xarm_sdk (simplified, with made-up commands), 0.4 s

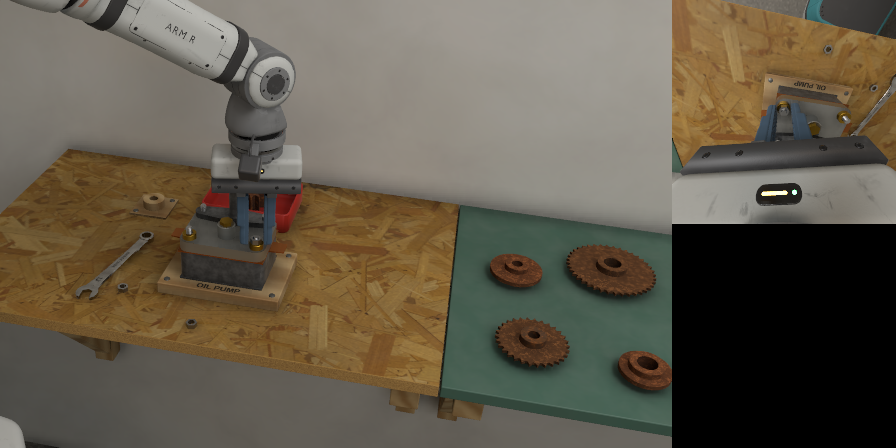R 460 -259 101, 0 0 -100, -41 91 0, 20. Camera -359 -632 685, 81 26 -53, 34 -94 6
arm.set_servo_cartesian([460.3, -258.8, 101.4, 179.8, 0.0, -155.6])
arm.set_gripper_position(151)

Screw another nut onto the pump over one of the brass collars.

arm.set_servo_cartesian([460.6, -258.8, 100.9, 179.9, -0.1, -102.3])
